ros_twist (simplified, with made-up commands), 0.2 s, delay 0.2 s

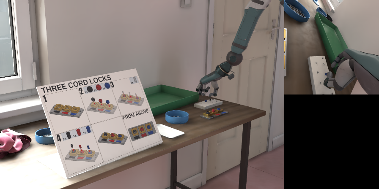R 576 -112 45, 3 -16 -99, 100 -3 4, 9, tips 18 30 107, 18 64 108, 7 43 74. Base. Camera 551 1752 563, 18 -95 -27, -98 -18 0

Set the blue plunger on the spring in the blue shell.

twist: {linear: {x: 0.005, y: -0.009, z: -0.014}, angular: {x: 0.00, y: 0.00, z: 0.00}}
gripper: {position: 0.009}
thumb: {thumb_x: 0.000, thumb_y: 0.000, thumb_z: 0.000}
index: {index_x: 0.000, index_y: 0.000, index_z: 0.000}
middle: {middle_x: 0.000, middle_y: 0.000, middle_z: 0.000}
cmd_vel: {linear: {x: 0.000, y: 0.000}, angular: {z: 0.00}}
